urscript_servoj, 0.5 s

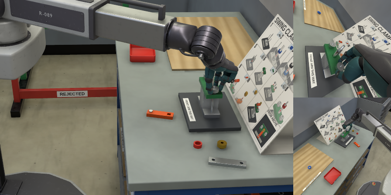R joints 21 89 191 39 -82 -77, 724 -124 979, -3 7 -100, 59 81 4, 22, tips 16 28 122, 24 66 123, 5 64 123, -8 29 65, -17 31 57. Torso joints 686. Camera 589 -1377 1661, -5 86 -50, 100 7 3
servoj([0.3604, 1.5530, 0.191, 0.6780, -1.4397, -1.3355])
rq_move(194)
set_thumb([0.016, 0.028, 0.122])
set_index([0.024, 0.066, 0.123])
set_middle([0.005, 0.064, 0.123])
set_ring([-0.008, 0.029, 0.065])
set_little([-0.017, 0.031, 0.057])
set_torso([0.686])

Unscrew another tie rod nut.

servoj([0.3601, 1.5851, 0.187, 0.6722, -1.4480, -1.2941])
rq_move(151)
set_thumb([0.016, 0.019, 0.121])
set_index([0.024, 0.075, 0.123])
set_middle([0.006, 0.074, 0.122])
set_ring([-0.008, 0.029, 0.068])
set_little([-0.017, 0.031, 0.062])
